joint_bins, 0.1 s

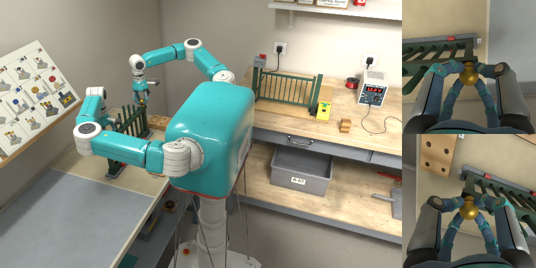R joints 85 65 -79 95 -82 85 163, 492 -292 223, 1 0 -100, 44 90 0, 25, tips 0 -19 122, 19 0 123, 0 19 123, -19 0 123. L joints 91 27 -72 75 -87 92 -163, 494 43 223, -1 0 -100, -65 76 1, 24, tips 0 19 123, 18 0 123, 0 -19 123, -20 0 123. Torso joints 512. Base. Camera -338 1038 1132, 29 -75 -59, -94 -35 -1

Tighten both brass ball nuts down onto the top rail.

126 128 130 128 127 129 90 55 128 126 128 129 128 128 128 129 128 127 128 128 128 128 128 128 129 128 167 55 128 129 128 129 128 128 128 127 128 127 128 128 128 128 128 128
